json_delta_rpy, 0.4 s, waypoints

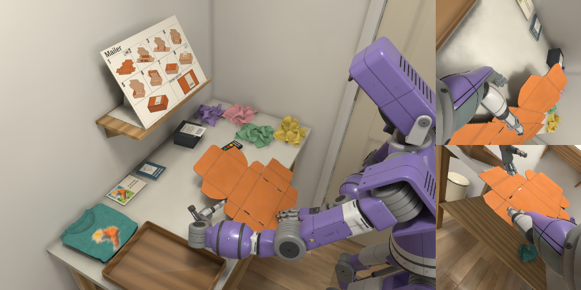R 295 38 731, 14 4 -99, 96 25 14, 30, tips 55 104 74, 27 144 97, 4 154 102, -18 144 97. L 597 222 868, -9 -99 -11, -64 -3 77, 96, tips 15 12 123, 21 -106 124, 4 -106 125, -12 -107 122. Base. Camera 143 932 1875, 41 -65 -64, -85 -53 1

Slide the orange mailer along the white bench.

{"right": {"position": {"x": 0.2, "y": 0.0, "z": -0.1}, "rotation": {"roll": 0.0, "pitch": 0.2, "yaw": 0.0}, "thumb": {"thumb_x": 0.3, "thumb_y": 0.1, "thumb_z": -0.5}, "index": {"index_x": 0.0, "index_y": 0.0, "index_z": 0.1}, "middle": {"middle_x": 1.0, "middle_y": -1.0, "middle_z": 1.0}, "ring": {"ring_x": -0.1, "ring_y": 0.0, "ring_z": 0.0}}, "left": {"position": {"x": -0.5, "y": -18.2, "z": -1.3}, "rotation": {"roll": 0.0, "pitch": 0.0, "yaw": 0.5}, "thumb": {"thumb_x": 0.0, "thumb_y": -0.2, "thumb_z": 0.1}, "index": {"index_x": 0.0, "index_y": 0.1, "index_z": 0.0}, "middle": {"middle_x": 0.0, "middle_y": -0.2, "middle_z": 0.0}}, "base": {"forward": 0.1, "left": 0.0, "turn_left": 0.0}}
